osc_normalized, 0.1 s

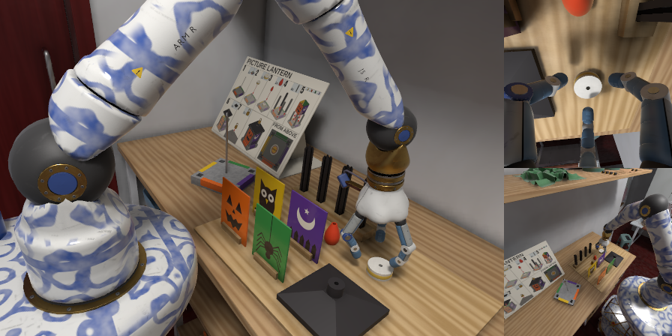R 538 -139 59, 12 -5 -99, 88 -46 13, 61, tips 0 -39 147, 33 20 147, -33 19 147. Base. Camera 36 -435 496, 50 73 -46, 84 -54 5

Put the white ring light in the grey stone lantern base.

[0.008, -0.007, 0.001, -0.002, -0.001, -0.011, 0.15, 0.000, 0.000, 0.000, 0.000, 0.000, 0.000, 0.000, 0.000, 0.000, 0.000, 0.000, 0.000]
